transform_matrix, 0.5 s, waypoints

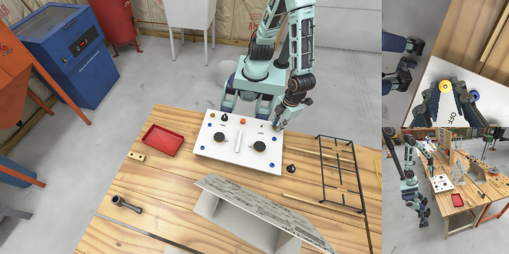R 332 153 946, -1 0 -100, 78 62 0, 23. Base. Camera 934 -41 1717, -52 -22 -82, -31 95 -6
matrix: -0.622 0.783 -0.006 0.332 0.783 0.622 0.000 0.153 0.004 -0.005 -1.000 0.946; gripper: 0.023
base: 0.000 0.000 0.000

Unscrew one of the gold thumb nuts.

matrix: -0.995 -0.104 -0.011 0.332 -0.104 0.995 -0.010 0.152 0.012 -0.009 -1.000 0.945; gripper: 0.012
